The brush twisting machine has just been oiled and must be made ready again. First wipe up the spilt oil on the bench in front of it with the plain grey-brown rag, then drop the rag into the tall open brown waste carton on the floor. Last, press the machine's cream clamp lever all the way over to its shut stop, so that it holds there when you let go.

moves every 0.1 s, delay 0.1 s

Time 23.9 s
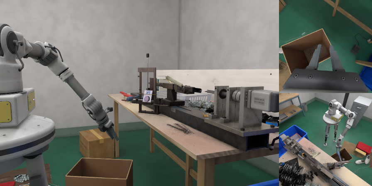C507 R465597538536582545579500438025e391481491

R521453481501506499497e503462497
R521455483501505499500
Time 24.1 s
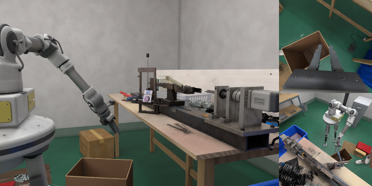C507 R469586533538581544576499435022e392472491

R523455486501505499496
R526455488501506499500
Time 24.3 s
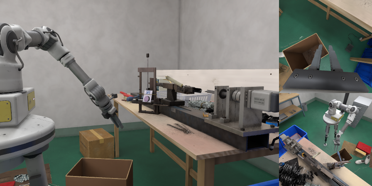C507 R474576530540581543573500432018e392463490

R526455491501505499497
R527456494501505499500
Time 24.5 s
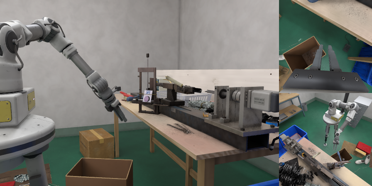C507 R481564527543580542570500428015e398450486

R529456495500506499496
R530456498500505499500
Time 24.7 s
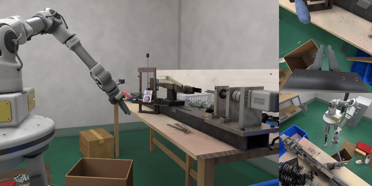C507 R486557526545579541567500426011e400445484

R530457500501505499500
R529461502501505499500
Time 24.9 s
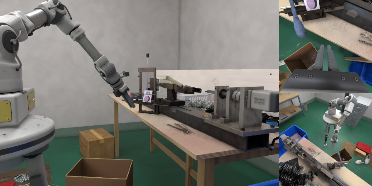C507 R493547525547579539564499423011e407436479

R529464503501505499496
R528465503501504499500
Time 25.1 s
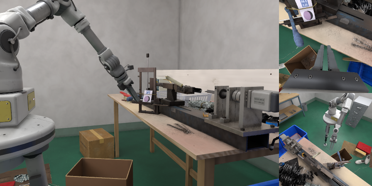C507 R500537526550578537561499420004e419425469

R527465504501504499500
R527465504501504499495
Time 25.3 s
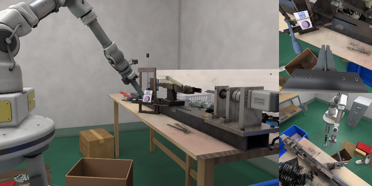C507 R505531527552577537559499419004e425422464

R529464504501504500500
R533464505502504500500
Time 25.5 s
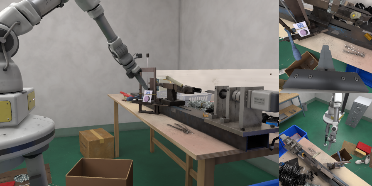C507 R511523527553577535556499417000e436419455

R535474506501503500500
R535487508501502500500
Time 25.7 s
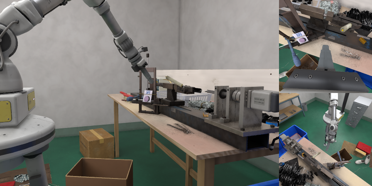C507 R519515528555576535553500415000e442419449

R536496509
R533501509
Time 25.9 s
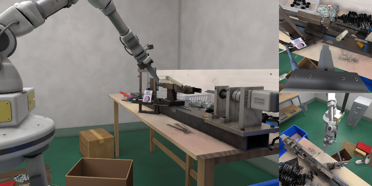C507 R527513530555576534552501415000e448422447

R525503507
R517502504500500499500
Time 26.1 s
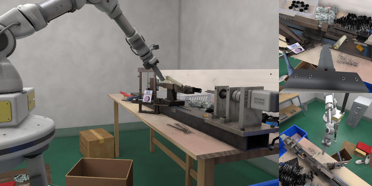C507 R535514532555576534552501415000e455430447

R508501502
hold
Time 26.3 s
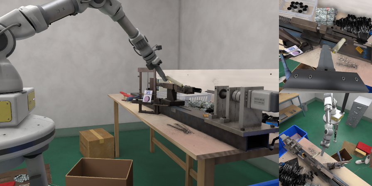C507 R537514532555576534552500415000e456431447

hold
hold
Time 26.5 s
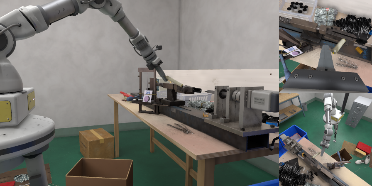C507 R537514532555576534552500415000e456431447

R502499496
R505498491
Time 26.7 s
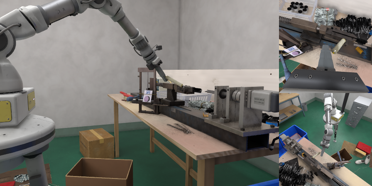C507 R537514532555576534552500415000e456431447

R507494486
R507491482
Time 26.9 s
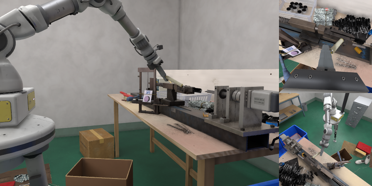C507 R538513530555576534552500415000e456431446

R509492477
R510495476
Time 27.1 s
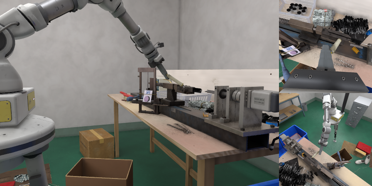C507 R539510526555576535553501415000e457427441

R510497474
R509498476
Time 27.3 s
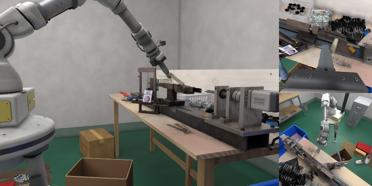C507 R541509521555576534552500415000e457426440

R509500477
R509503477
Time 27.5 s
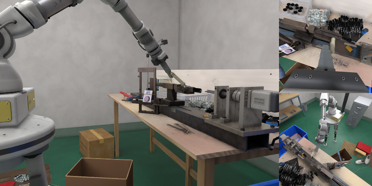C507 R543509515555576534552500415000e458424434

R508505479
R507506482
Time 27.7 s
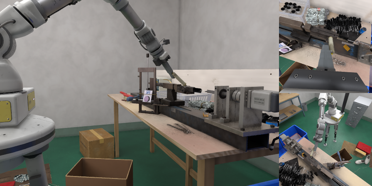C507 R544509512555576534552500415000e458423433

R505507486
R504506490
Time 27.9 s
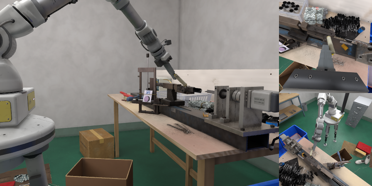C507 R546511508555576534552500415000e459423430

R503505493
R503506492
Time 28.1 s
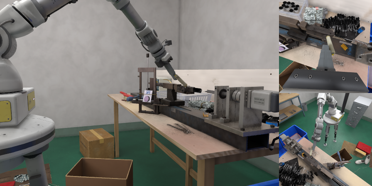C507 R546511508555575535553501415000e459423430

hold
hold
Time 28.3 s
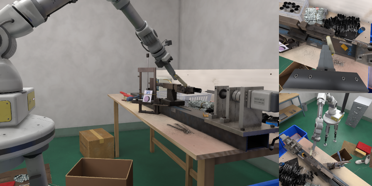C507 R546511507555575536553501415000e459423429

R500503494
R496498495
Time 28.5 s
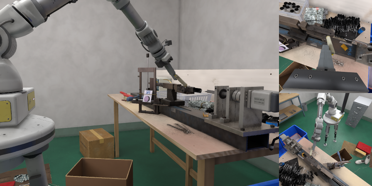C507 R546511507555575536553501415000e459423429

R488489494
R482478492499501501514
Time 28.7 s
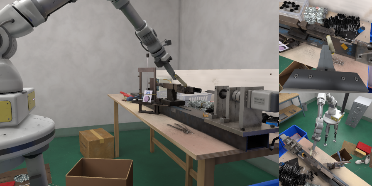C507 R544510507555576535553501415000e459422429

R478471492e478476490
R477471490500500500536e475475489
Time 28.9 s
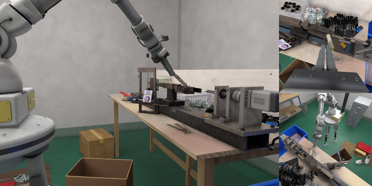C507 R540505505555576534552501415012e455418427

R477471489
R479472487499500500540
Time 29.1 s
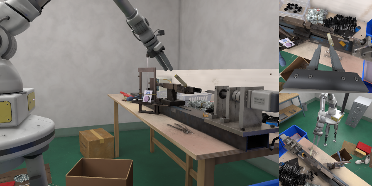C507 R535498502556576535552501415035e450412425

R479473487
R480474488500500501525
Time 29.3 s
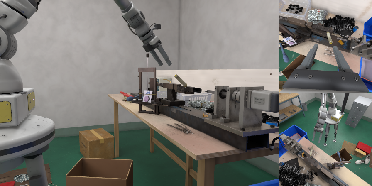C507 R529490499556576534552500415068e442405420

R484480490
R489487493
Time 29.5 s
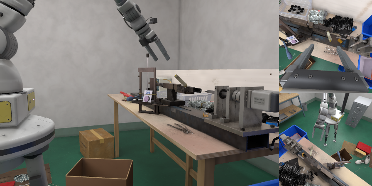C507 R526486496555576534552500415080e438402417

R495494497
R499497499
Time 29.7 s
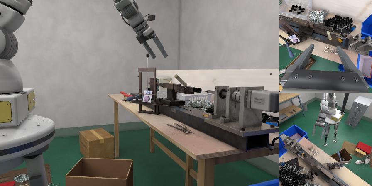C507 R524484496555576534552500415080e437401416

R500500501
hold
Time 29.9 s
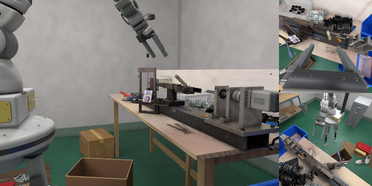C507 R524484496555576534552500415080e437401415

hold
hold
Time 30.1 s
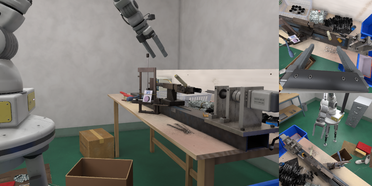C507 R524484496555576534552500415080e437401416

hold
hold
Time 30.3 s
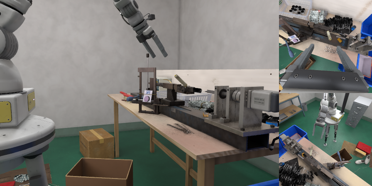C507 R524484496555576534552500415080e437401416

hold
hold
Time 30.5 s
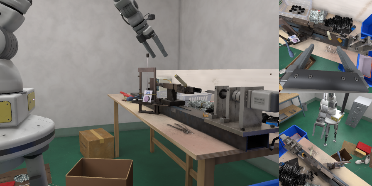C507 R524484496555576534552500415080e437401416

hold
hold
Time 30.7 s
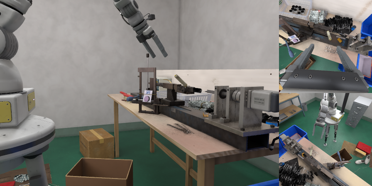C507 R524484496555576534552501415080e437401416

hold
hold
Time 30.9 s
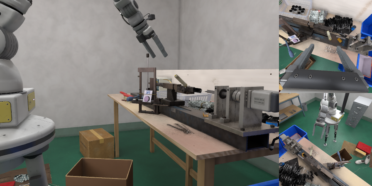C507 R524484496555576534552501415080e437401416

hold
hold
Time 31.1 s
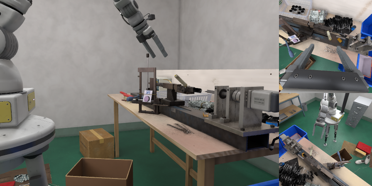C507 R524484496555576534552501415080e437401416

done
